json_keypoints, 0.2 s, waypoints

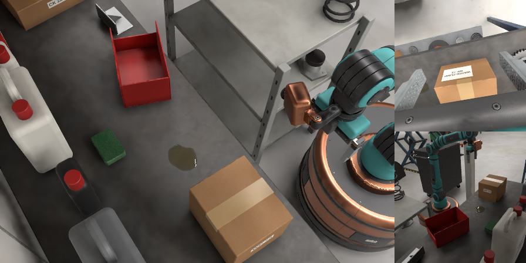R 595 -39 291, 0 0 -100, 0 100 0, 110. Camera 1113 164 1146, -29 -39 -87, -82 57 2
{"arm": {"points": [595.1, -38.8, 411.4, 595.0, -103.9, 291.4, 595.0, 26.1, 291.4]}}

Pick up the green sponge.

{"arm": {"points": [595.1, -40.6, 410.8, 596.3, -105.7, 290.8, 596.3, 24.3, 290.8]}}
